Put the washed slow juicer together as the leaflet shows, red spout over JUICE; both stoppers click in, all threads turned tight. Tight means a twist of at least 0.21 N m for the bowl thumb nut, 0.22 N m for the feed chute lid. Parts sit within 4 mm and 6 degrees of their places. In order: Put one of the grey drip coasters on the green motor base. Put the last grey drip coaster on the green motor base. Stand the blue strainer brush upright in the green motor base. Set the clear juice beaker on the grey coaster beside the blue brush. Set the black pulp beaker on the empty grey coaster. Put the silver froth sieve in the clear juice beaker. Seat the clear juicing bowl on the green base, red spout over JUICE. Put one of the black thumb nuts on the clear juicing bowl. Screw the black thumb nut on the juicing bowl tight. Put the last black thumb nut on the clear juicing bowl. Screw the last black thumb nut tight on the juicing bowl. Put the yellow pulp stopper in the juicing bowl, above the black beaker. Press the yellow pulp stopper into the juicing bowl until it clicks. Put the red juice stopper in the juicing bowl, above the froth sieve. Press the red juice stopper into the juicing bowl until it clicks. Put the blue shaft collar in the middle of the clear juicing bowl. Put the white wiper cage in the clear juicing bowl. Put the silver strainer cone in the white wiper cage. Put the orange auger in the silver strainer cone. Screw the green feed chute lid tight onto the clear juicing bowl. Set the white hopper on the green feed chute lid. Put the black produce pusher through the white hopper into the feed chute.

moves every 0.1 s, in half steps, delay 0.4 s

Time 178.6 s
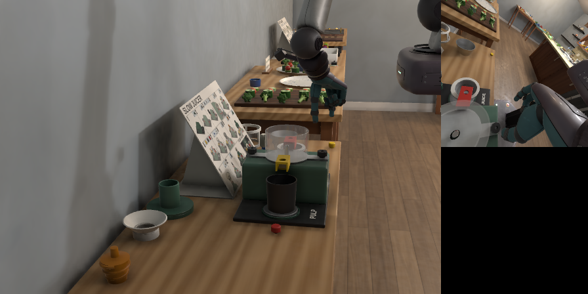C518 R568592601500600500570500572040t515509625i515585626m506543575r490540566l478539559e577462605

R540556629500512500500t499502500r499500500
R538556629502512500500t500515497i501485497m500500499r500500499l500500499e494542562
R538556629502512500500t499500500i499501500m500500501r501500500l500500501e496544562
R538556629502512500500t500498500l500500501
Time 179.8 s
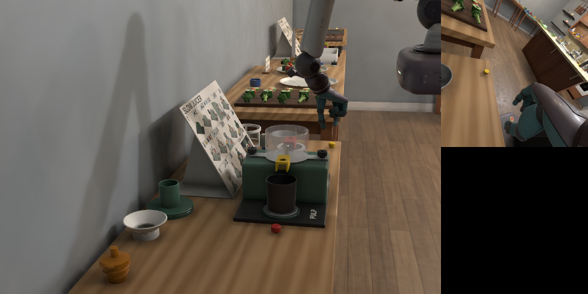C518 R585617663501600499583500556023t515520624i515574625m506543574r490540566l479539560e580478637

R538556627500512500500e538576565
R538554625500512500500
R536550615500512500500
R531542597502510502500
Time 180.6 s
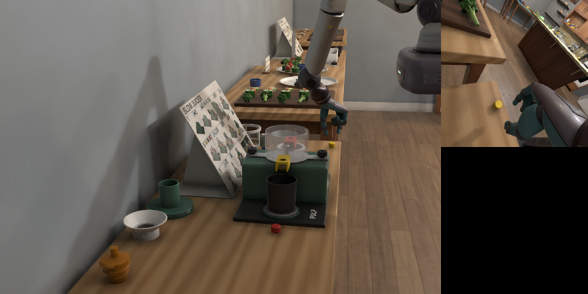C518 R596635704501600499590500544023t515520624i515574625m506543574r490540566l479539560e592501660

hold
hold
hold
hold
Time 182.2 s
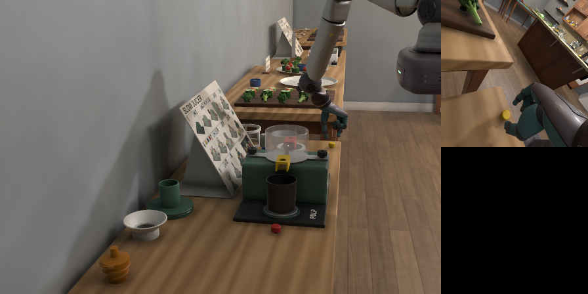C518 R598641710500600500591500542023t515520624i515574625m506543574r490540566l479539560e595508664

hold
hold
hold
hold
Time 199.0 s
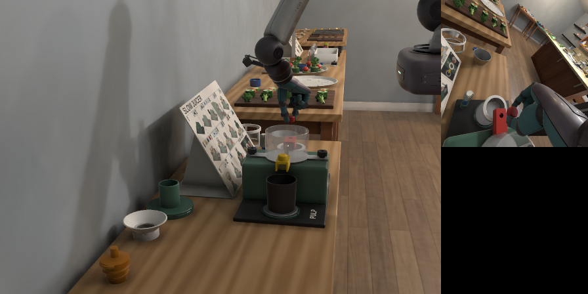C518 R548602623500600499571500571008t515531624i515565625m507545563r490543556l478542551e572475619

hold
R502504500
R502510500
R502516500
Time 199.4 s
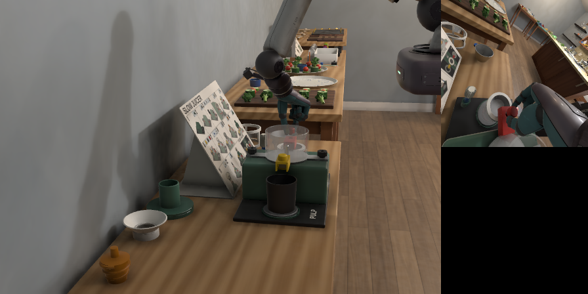C518 R548608623500600500571500571008t515531624i515565625m507545563r490543556l478542551e568480620

R502520500
R502516500
hold
hold
hold
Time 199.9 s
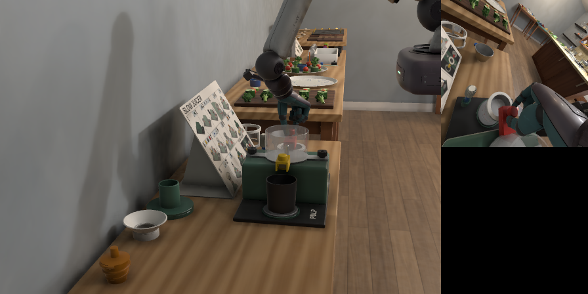C518 R548610623500600500571500571008t515531624i515565625m507545563r490543556l478542551e567481620

Rt500507498i501493498
Rt500501500i500500501
Rt500498500i500502500
Rt500496500i500505500
hold
Rt500497500
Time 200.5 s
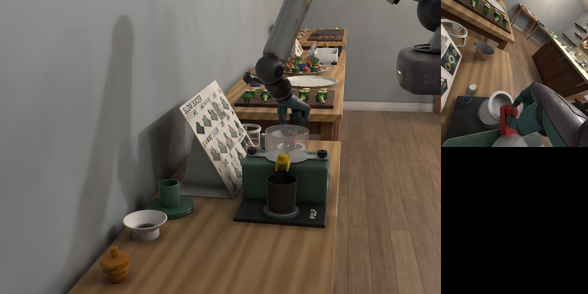C518 R548612623500600500571500571009t515531624i515565625m507545563r490543556l478542551e567482620

Rt500497500i500503500
hold
R504490504t500497500i500499500
R510470508
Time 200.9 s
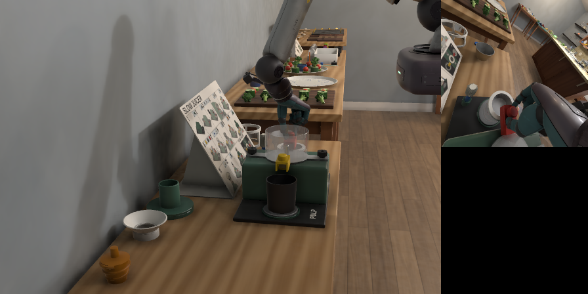C518 R548612623500600500571500571013t515528624i515568625m507545563r490543556l478542551e567482620

R518462515t500497500m500499502r500499501l500499501
R529472525m500499505r500498504
R529496525i500501500m500498507l501498505
R521516517m500499507r500498504l501499504
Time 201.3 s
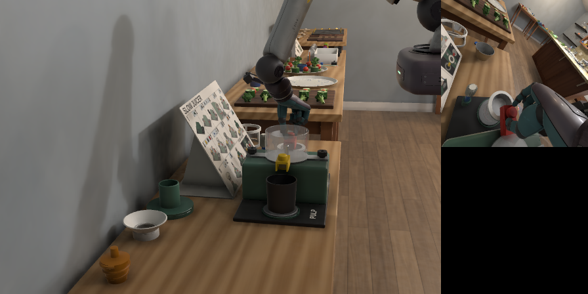C518 R548611623500600500571500571017t515526624i515570625m507545563r490543556l478542551e567482620

R510528508m500500506r500499505l501498504
R506534504l500500504
R506538502t500502501r500501503
Rr500500502l500500502
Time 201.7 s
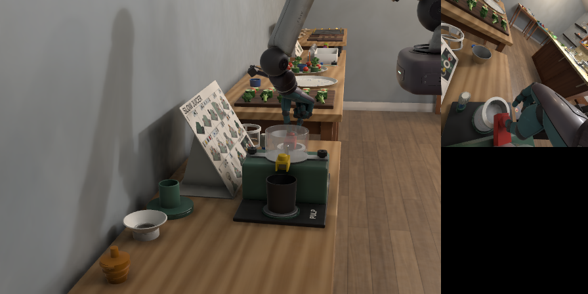C518 R551608627500600500571501571018t515524624i515569625m507543568r490541560l479540554e570478621

Rt502502502
Rr500500501
hold
Rt502502502
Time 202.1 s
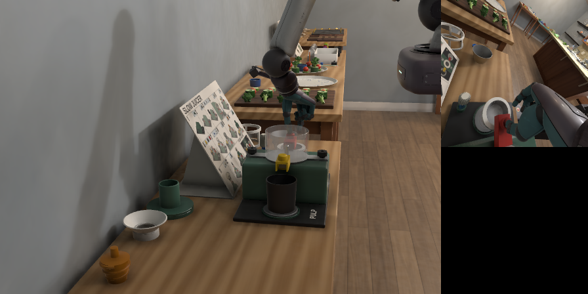C518 R551609627497600499571503571019t514523623i515570625m507543573r490540565l479539558e570478622

R506530504t502493502i500508500m500500501
R504508512504498490500t502492502
R503486528504494490500t503491502l500500501
R500488564504488490500t503492501
R495498602502480490500t504494500
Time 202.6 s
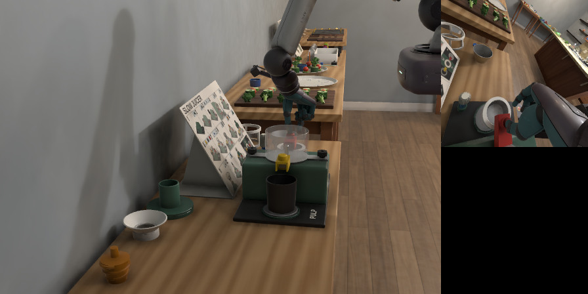C518 R552609627496600498570504571019t514523624i515570625m507544573r490540566l479539559e571478623

R498508628500476492500t500500499
R498518640500474492500t498502499
R499522644500472494500
R499524646498472494500
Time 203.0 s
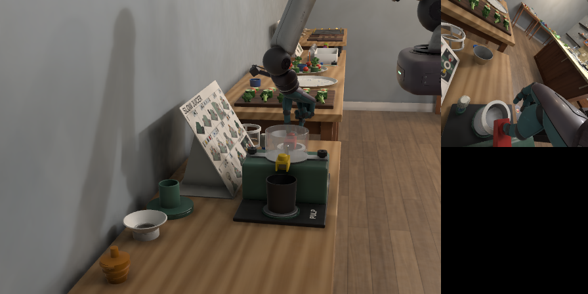C518 R552608631499600498569502573031t516515626i515578625m507543574r490540566l478539560e572477624

R499524646498472494500e518530551
R499522646498472494500
R498522644498472494500
R496522644498472494500
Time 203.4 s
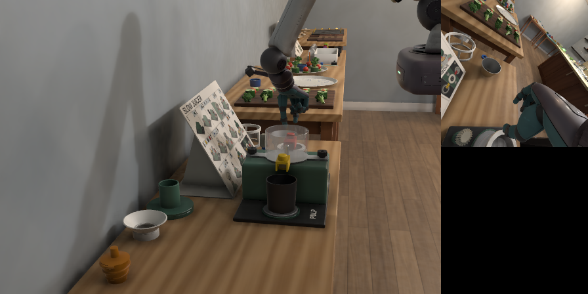C518 R551610652504600498558499581031t515515625i515578625m507543574r490540566l478539560e575480632

R496524644498470494500
R496524644498470494500
R498524644498472496500
R498524644498472496500
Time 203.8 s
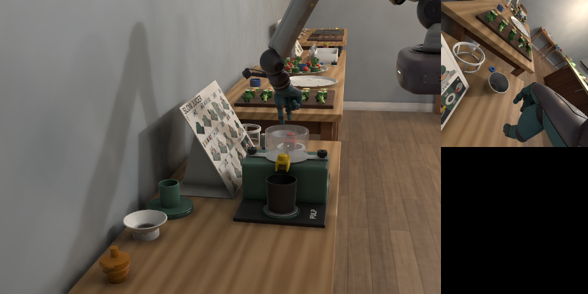C518 R551614675508600497545499590030t515515624i515578625m507543574r490540566l478539560e578485641

R498524644500472496500
R496530640500472494500
R496552624500476496500
R497578602500480496500
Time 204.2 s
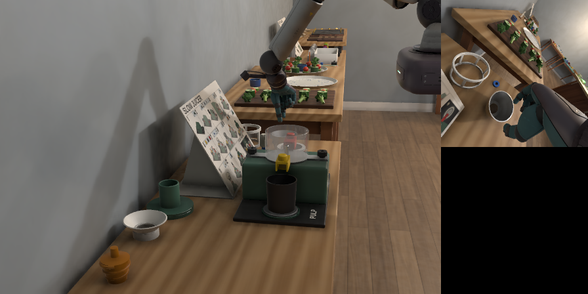C518 R550618699512599497529500596030t515515624i515578625m507543574r490540566l478539560e583494650

R500596564500486498500
R499596532
R500570510
hold
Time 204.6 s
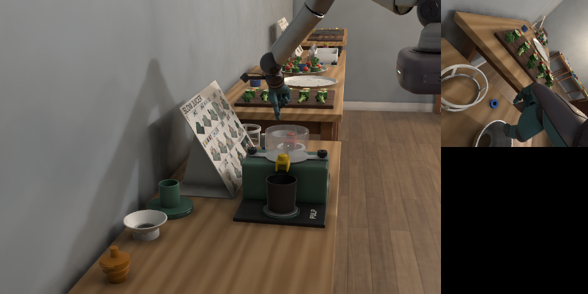C518 R549623721516599497515500599030t515515624i515578625m507543574r490540566l478539560e588506659

hold
hold
hold
hold
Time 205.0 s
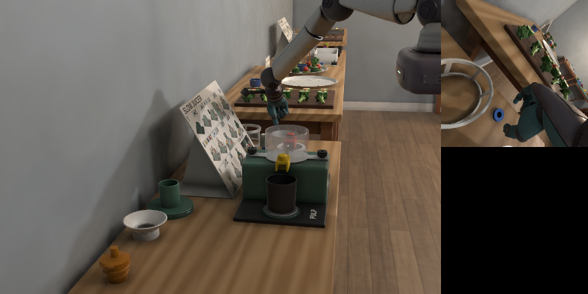C518 R549638730518598498509501600030t515515624i515578625m507543574r490540566l478539560e589524661

hold
R500498496
R500498494
hold
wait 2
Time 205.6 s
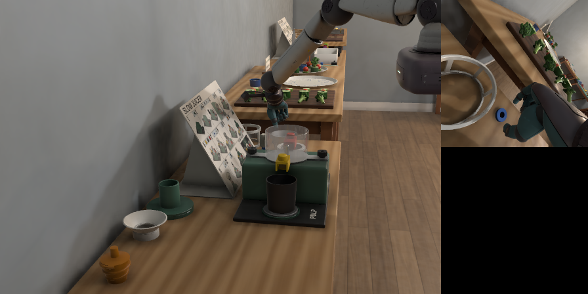C518 R549640730517598498509500600030t515515624i515578625m507543574r490540566l478539560e588526661

R500498498
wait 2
R500516498
R500532498
R502544496
R502544498
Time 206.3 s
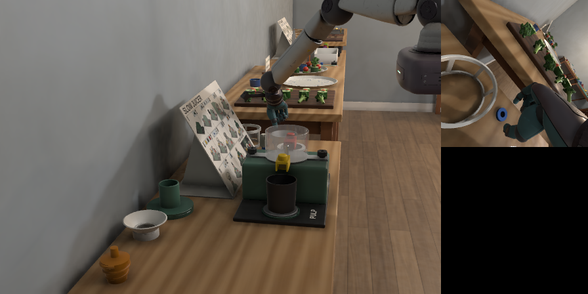C518 R549640730517598498509500600030t515515624i515578625m507543574r490540566l478539560e588526661

R502536498
R502526498
R502516498
hold
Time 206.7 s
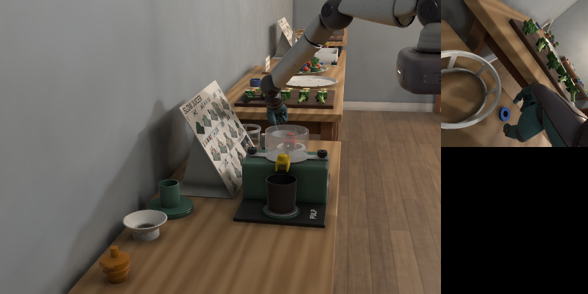C518 R549644730517598498509500600030t515515624i515578625m507543574r490540566l478539560e588530661

Rt500501500
hold
hold
Rt501505500i500495500
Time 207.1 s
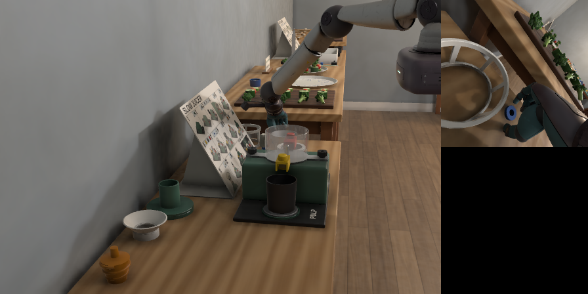C518 R549649730517598498509500600031t515515624i515578625m507543574r490540566l478539560e588535660

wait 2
Rt501505500i500496500
Rt501505500i500496500
Ri500496500
Rt501506500i501495500
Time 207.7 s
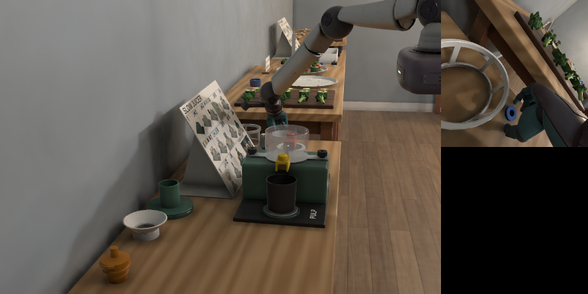C518 R549649730517598498509500600029t514516624i515575625m507543574r490540566l478539560e588536660

hold
Rt501506500i500495500
Rt501506500i500495500
Rt501507500i500495500
